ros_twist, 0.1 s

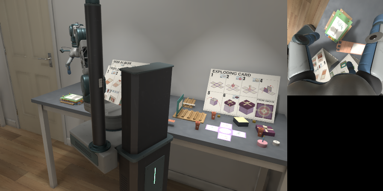R 624 -128 233, 0 0 -100, 17 -99 0, 126, tips 0 -72 158, 124 0 138, 0 73 157, -124 0 138. Base. Camera -679 553 557, 66 -68 -33, -71 -70 3

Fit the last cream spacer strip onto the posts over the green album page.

twist: {linear: {x: -0.025, y: -0.027, z: 0.037}, angular: {x: 0.03, y: 0.04, z: -0.05}}
gripper: {position: 0.126}
thumb: {thumb_x: 0.000, thumb_y: 0.000, thumb_z: 0.000}
index: {index_x: 0.000, index_y: 0.000, index_z: 0.000}
middle: {middle_x: 0.000, middle_y: 0.000, middle_z: 0.000}
ring: {ring_x: 0.000, ring_y: 0.000, ring_z: 0.000}
cmd_vel: {linear: {x: 0.000, y: 0.000}, angular: {z: 0.00}}
